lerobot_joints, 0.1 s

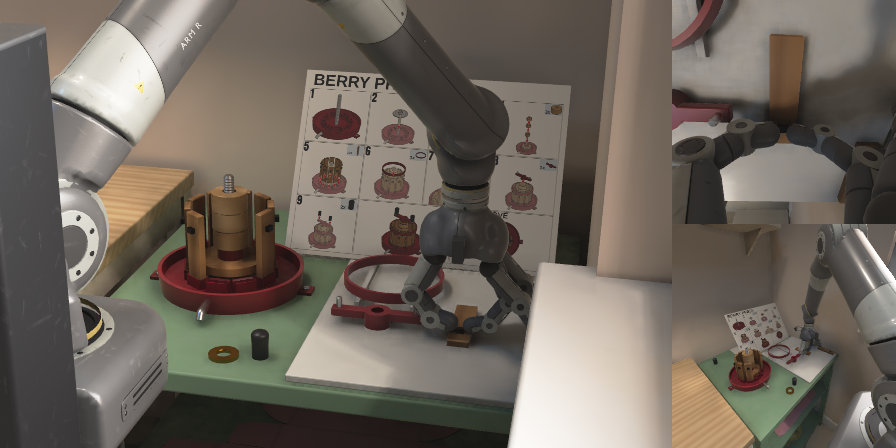R joints 27 41 -15 98 1 49 29, 513 -358 25, 0 -2 -100, 1 -100 2, 6, tips 0 -16 158, 30 115 165, 0 13 160, -30 116 164. Torso joints 694. Base. Camera -818 -510 683, 91 22 -36, 24 -97 1
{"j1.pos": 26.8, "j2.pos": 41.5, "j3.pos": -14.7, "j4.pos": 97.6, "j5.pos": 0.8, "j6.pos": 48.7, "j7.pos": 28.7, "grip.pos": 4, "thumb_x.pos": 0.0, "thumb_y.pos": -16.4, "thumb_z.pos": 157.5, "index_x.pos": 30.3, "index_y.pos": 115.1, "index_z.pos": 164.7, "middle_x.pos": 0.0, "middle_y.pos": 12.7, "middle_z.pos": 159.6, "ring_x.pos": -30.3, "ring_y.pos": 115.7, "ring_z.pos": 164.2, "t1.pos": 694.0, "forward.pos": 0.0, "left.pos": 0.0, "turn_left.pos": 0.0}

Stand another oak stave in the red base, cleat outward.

{"j1.pos": 26.8, "j2.pos": 41.5, "j3.pos": -14.7, "j4.pos": 97.6, "j5.pos": 0.8, "j6.pos": 48.6, "j7.pos": 28.7, "grip.pos": 1, "thumb_x.pos": 0.0, "thumb_y.pos": -14.6, "thumb_z.pos": 156.9, "index_x.pos": 30.3, "index_y.pos": 111.1, "index_z.pos": 167.3, "middle_x.pos": 0.0, "middle_y.pos": 10.5, "middle_z.pos": 158.6, "ring_x.pos": -30.3, "ring_y.pos": 111.0, "ring_z.pos": 167.3, "t1.pos": 694.0, "forward.pos": 0.1, "left.pos": 0.0, "turn_left.pos": 0.0}
